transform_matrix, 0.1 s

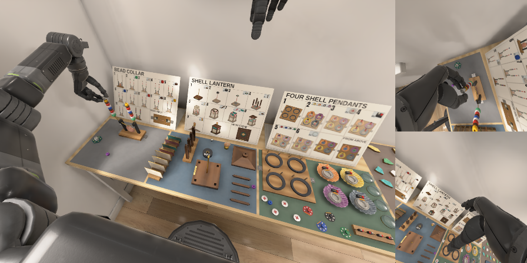R 437 0 579, 0 0 -100, 100 0 0, 96, tips 15 -12 123, 21 106 124, 4 106 125, -13 107 122, -28 104 102. L 493 584 254, 17 -47 -86, 28 -82 50, 17, tips 15 -31 124, 23 -63 126, 6 -63 125, -10 -40 66, -21 -40 59. Base. Head 15 49. Camera 72 23 657, 63 17 -76, 25 -97 0
right matrix: -0.001 1.000 -0.003 0.437 1.000 0.000 -0.003 0.000 -0.003 -0.003 -1.000 0.579; gripper: 0.096; thumb: 0.015 -0.012 0.123; index: 0.021 0.106 0.124; middle: 0.004 0.106 0.125; ring: -0.013 0.107 0.122; little: -0.028 0.104 0.102
left matrix: 0.945 0.279 0.168 0.493 0.326 -0.818 -0.474 0.584 0.005 0.503 -0.864 0.254; gripper: 0.017; thumb: 0.015 -0.031 0.124; index: 0.023 -0.063 0.126; middle: 0.006 -0.063 0.125; ring: -0.010 -0.040 0.066; little: -0.021 -0.040 0.059
base: 0.000 0.000 0.000
head: 0.258 0.856

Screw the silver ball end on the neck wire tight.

right matrix: 0.000 1.000 -0.003 0.437 1.000 0.000 -0.003 0.000 -0.003 -0.003 -1.000 0.579
left matrix: 0.647 0.662 0.378 0.492 0.762 -0.558 -0.328 0.583 -0.006 0.500 -0.866 0.254; ring: -0.010 -0.040 0.065
head: 0.257 0.855
